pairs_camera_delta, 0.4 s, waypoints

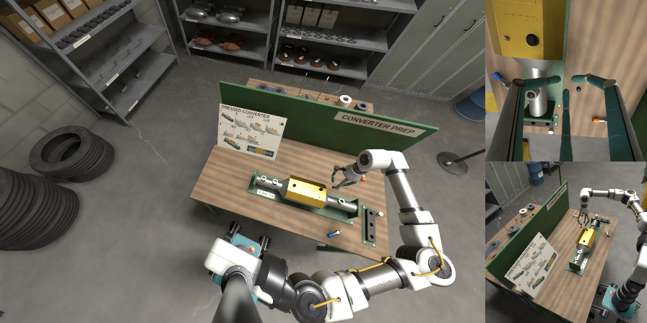R 515 127 896, 0 47 88, 68 -65 34, 27, tips 0 -20 199, 17 10 199, -17 10 200. Base. Camera 990, -1 -46 -89

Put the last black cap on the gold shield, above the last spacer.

position x=+88 y=+11 z=+85 rotation rx=+0.3 ry=+0.4 rz=-0.2 grip=+1 thumb thumb_x=+0 thumb_y=+0 thumb_z=+0 index index_x=+0 index_y=+0 index_z=+0 middle middle_x=+0 middle_y=+0 middle_z=+0 | base forward=+0 left=+0 turn_left=+0.0
